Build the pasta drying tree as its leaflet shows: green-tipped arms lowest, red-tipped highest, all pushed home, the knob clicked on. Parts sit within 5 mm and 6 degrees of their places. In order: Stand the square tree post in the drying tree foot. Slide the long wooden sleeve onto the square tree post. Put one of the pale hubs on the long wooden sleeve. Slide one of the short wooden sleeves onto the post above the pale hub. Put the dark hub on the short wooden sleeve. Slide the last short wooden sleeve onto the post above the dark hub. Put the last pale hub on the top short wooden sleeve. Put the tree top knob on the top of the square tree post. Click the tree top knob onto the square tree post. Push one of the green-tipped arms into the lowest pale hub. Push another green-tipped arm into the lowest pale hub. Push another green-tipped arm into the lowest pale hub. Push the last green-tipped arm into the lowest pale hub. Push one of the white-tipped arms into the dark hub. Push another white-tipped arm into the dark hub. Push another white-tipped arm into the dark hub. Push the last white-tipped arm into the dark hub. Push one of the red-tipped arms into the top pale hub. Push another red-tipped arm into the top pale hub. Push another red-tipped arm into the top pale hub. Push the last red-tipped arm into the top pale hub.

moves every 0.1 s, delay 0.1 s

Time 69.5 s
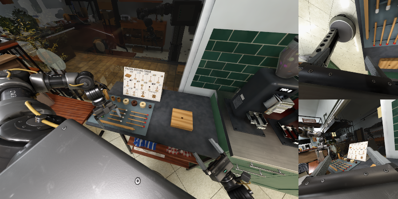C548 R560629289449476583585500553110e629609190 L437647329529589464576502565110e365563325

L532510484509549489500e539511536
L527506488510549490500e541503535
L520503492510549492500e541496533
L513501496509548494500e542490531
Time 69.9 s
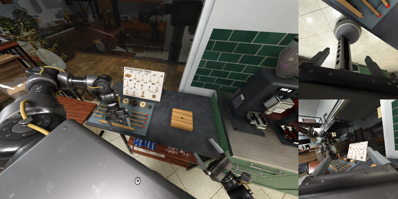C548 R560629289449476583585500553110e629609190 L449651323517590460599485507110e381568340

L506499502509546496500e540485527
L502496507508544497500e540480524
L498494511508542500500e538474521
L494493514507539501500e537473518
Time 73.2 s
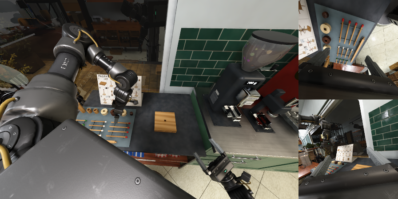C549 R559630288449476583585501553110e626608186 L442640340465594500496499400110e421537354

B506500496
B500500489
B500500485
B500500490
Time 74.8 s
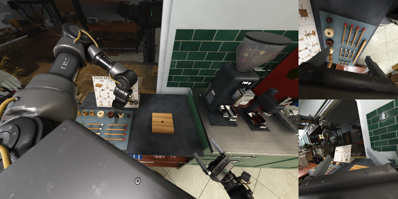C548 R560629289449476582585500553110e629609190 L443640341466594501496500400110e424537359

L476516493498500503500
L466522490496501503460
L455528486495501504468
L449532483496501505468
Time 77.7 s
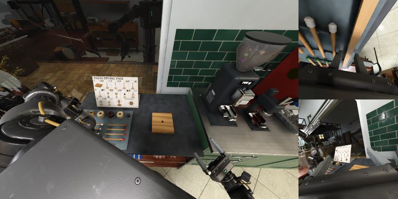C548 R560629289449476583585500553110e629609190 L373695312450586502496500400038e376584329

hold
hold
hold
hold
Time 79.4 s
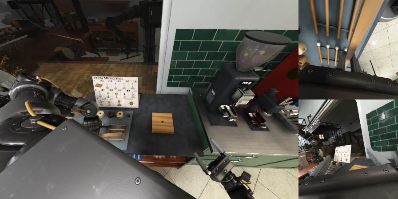C548 R560629289449476583585500553110e629609190 L404679321480598501496500400015e371571329

L566485520499500480500e509495510
L567484520499500480500
L566484520500500480500
L566484520500500480500
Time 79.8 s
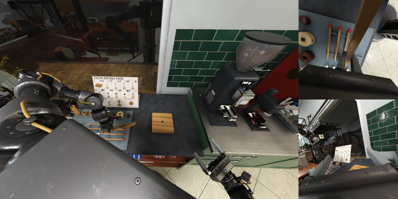C548 R560629289449476583585500553110e629609190 L428673328504600500496500400015e375569333

L566483519499501479500
L566482520499501479500
L565482520499500480500
L566483520499500480500
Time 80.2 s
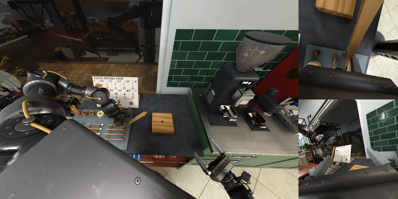C548 R560629289449476583585500553110e629609190 L459666337535594498495500400015e380571338

L565484520499500480500e521510513
L564486520499499480500
L565488520500499480500
L564492519500499480500
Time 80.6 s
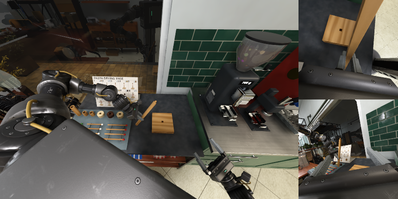C548 R560629289449476583585500553110e629609190 L486659345560580496495499400015e389575343

L561496519499499481500
L556499518499499483500
L547502515500499486500
L538504511500499488500
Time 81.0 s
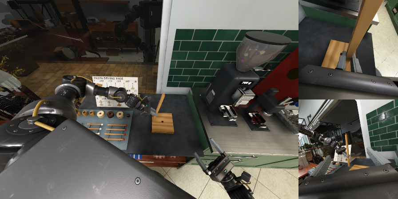C548 R560629289449476583585500553110e629609190 L509656352577564496495499400015e401586347

L527506508500499491500
L517509505500499495500
L508510503
L502511501500499499500
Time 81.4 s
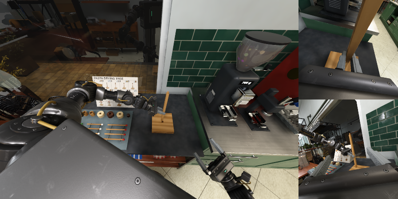C548 R560629289449476583585500553110e629609190 L524658357586551496496500400015e410593347

L500509500
L499506500
L500503500
L500503500
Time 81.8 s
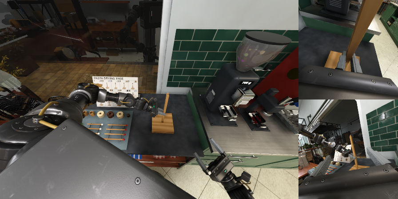C548 R560629289449476583585500553110e629609190 L525662357587550497496500400015e411596346

L500502500
hold
hold
L500502500
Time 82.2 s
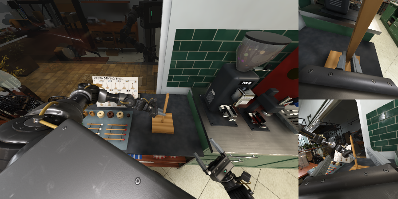C548 R560629289449476583585500553110e629609190 L525663357587550497496500400015e412596346

L500504500
L500506499
L501507499
L501509500
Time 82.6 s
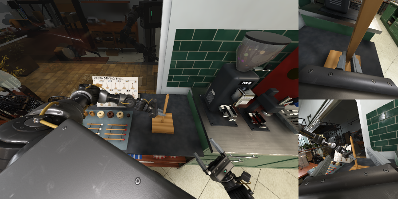C548 R560629289449476583585500553110e629609190 L525665357586550497496500400015e412597345

L500511500
L499513500
L499514500
L500512500500500500500
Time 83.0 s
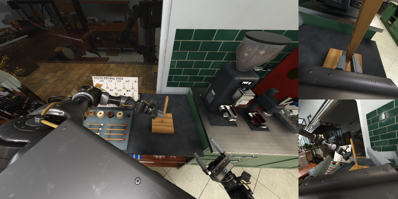C548 R560629289449476583585500553110e629609190 L525669357587550497496500400015e414600344

L500509500
L500504500
hold
hold
L500501500500500500523
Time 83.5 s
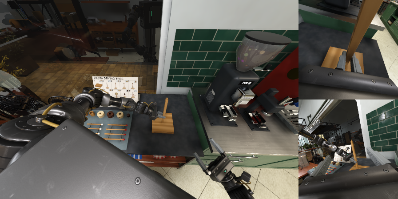C548 R560629289449476583585500553110e629609190 L526672357587550497496500400015e415602344

hold
hold
L500501500
hold
hold
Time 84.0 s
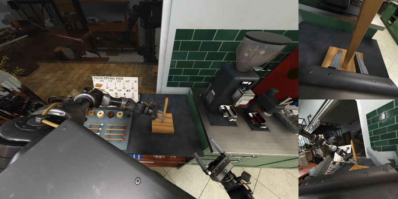C548 R560629289449476583585500553110e629609190 L525673357587550497496500400038e415602343

L497499500
L494497500e496494502
L487494500
L479491501500499500500
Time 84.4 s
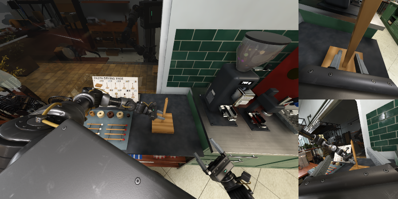C548 R560629289449476583585500553110e629609190 L524672357587550497496500400038e414601344

L468491502500497500500
L458491503500494500500
L449492504499490500504
L442495505499486501500
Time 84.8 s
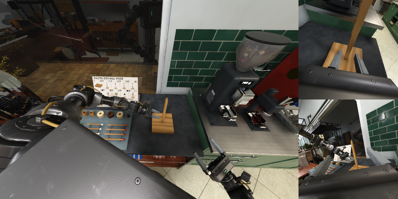C548 R560629289449476582585500553110e628609190 L512669358587550501501500400038e403596342

L438497506499483501505
L437498506500482500500
L435499507500482500503
L435499507499482500500
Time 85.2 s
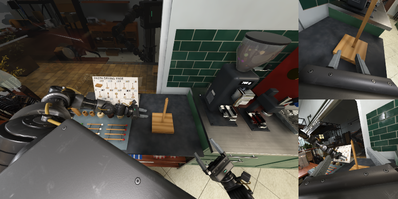C548 R560629289449476582585500553110e629609190 L487667360584551520524499403044e383590332

L434499507499481500500
L435499506499481501500
L433500506499481501505
L435499506499482500500
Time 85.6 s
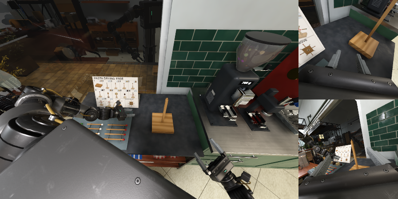C548 R560629289449476582585500553110e629609190 L462667363576552538546498411047e369582323

L434500506499481500500
L433500506499481500500
L433499506500481501500
L432499506500480501500
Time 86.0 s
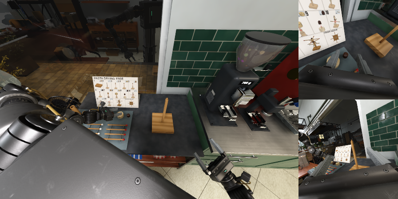C548 R560629289449476582585500553110e629609190 L435667366563553556568497427052e362574316

L433499506500479501503
L433499505500479501500
L433499505500479501500
L432500505499479501500
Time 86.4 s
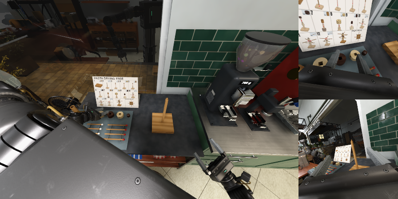C548 R560629289449476582585500553110e629609190 L403666368541554573588498452055e358569313

L431500505499479501500
L430499504499479501500
L432500503499479501500
L433500503499479501500
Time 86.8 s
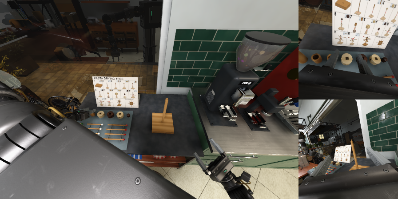C548 R560629289449476583585500553110e629609190 L377665370521556580597498476055e357565311

L435500503499479501500
L439500502499481502500
L448501502499484501500
L458504501499487501500
